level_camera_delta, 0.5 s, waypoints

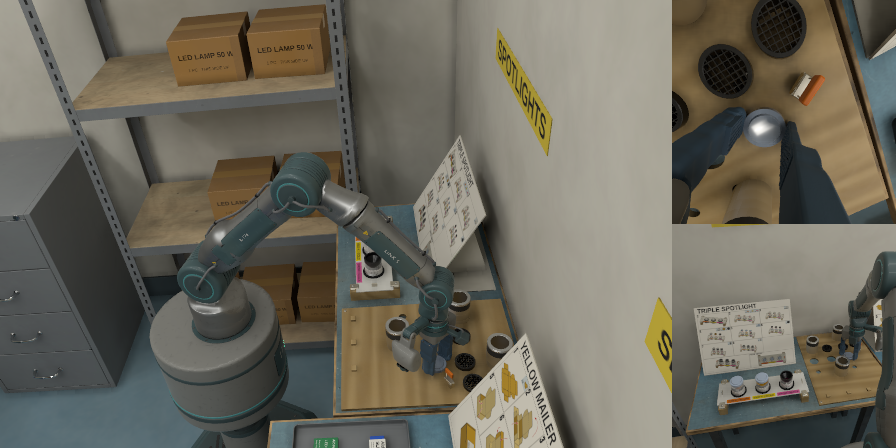R 112 1170 956, -8 100 -6, -71 -10 -70, 48. Base. Camera 1183, -6 60 80, 99 10 0

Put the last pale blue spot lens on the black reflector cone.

R499467502500500500496 B500500500
